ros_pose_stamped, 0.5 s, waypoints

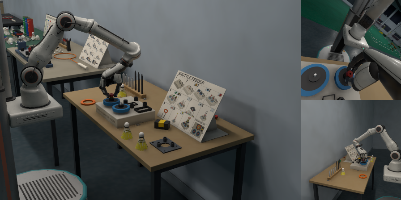R 475 -152 129, 0 -1 -100, -87 50 0, 21, tips 22 46 176, 34 87 178, 9 88 177, -14 60 80, -31 60 73. Base. Camera -449 -2086 875, 49 80 -35, 85 -53 0
pose: {position: {x: 0.4752, y: -0.1517, z: 0.1294}, orientation: {x: 0.500, y: -0.866, z: 0.002, w: 0.004}}
gripper: {position: 0.0206}
thumb: {thumb_x: 0.0223, thumb_y: 0.0459, thumb_z: 0.1761}
index: {index_x: 0.0338, index_y: 0.0875, index_z: 0.1778}
middle: {middle_x: 0.0088, middle_y: 0.0881, middle_z: 0.1774}
ring: {ring_x: -0.0140, ring_y: 0.0602, ring_z: 0.0798}
little: {little_x: -0.0311, little_y: 0.0595, little_z: 0.0726}
base: {forward: 0.0000, left: 0.0000, turn_left: 0.000}

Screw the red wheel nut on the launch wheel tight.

pose: {position: {x: 0.4751, y: -0.1504, z: 0.1296}, orientation: {x: 0.336, y: -0.942, z: 0.000, w: -0.004}}
gripper: {position: 0.0071}
thumb: {thumb_x: 0.0226, thumb_y: 0.0467, thumb_z: 0.1761}
index: {index_x: 0.0338, index_y: 0.0864, index_z: 0.1778}
middle: {middle_x: 0.0088, middle_y: 0.0869, middle_z: 0.1773}
ring: {ring_x: -0.0142, ring_y: 0.0606, ring_z: 0.0794}
little: {little_x: -0.0306, little_y: 0.0595, little_z: 0.0726}
base: {forward: 0.0000, left: 0.0001, turn_left: 0.000}
